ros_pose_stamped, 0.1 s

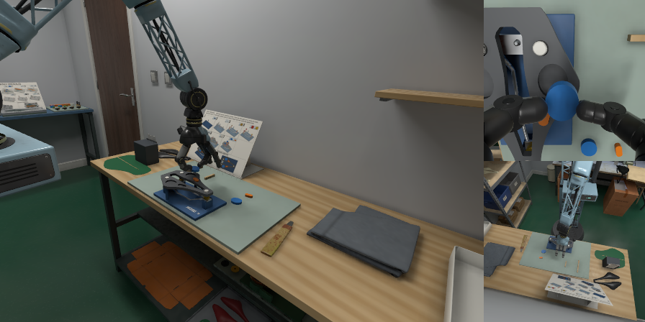R 648 -75 120, 0 0 -100, 98 -18 0, 28, tips 0 -29 158, 30 101 174, 0 22 159, -30 100 174. Base. Camera -36 -726 514, 79 50 -36, 55 -84 4
pose: {position: {x: 0.6484, y: -0.0749, z: 0.1201}, orientation: {x: -0.770, y: -0.639, z: 0.001, w: 0.001}}
gripper: {position: 0.0279}
thumb: {thumb_x: 0.0000, thumb_y: -0.0291, thumb_z: 0.1579}
index: {index_x: 0.0303, index_y: 0.1005, index_z: 0.1739}
middle: {middle_x: 0.0000, middle_y: 0.0221, middle_z: 0.1594}
ring: {ring_x: -0.0303, ring_y: 0.1004, ring_z: 0.1740}
base: {forward: 0.0000, left: 0.0000, turn_left: 0.000}

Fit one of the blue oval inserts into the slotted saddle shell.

pose: {position: {x: 0.6370, y: -0.0608, z: 0.1180}, orientation: {x: -0.754, y: -0.656, z: 0.003, w: 0.005}}
gripper: {position: 0.0132}
thumb: {thumb_x: 0.0000, thumb_y: -0.0261, thumb_z: 0.1568}
index: {index_x: 0.0303, index_y: 0.1010, index_z: 0.1734}
middle: {middle_x: 0.0000, middle_y: 0.0180, middle_z: 0.1577}
ring: {ring_x: -0.0303, ring_y: 0.1003, ring_z: 0.1740}
base: {forward: 0.0002, left: 0.0000, turn_left: 0.000}
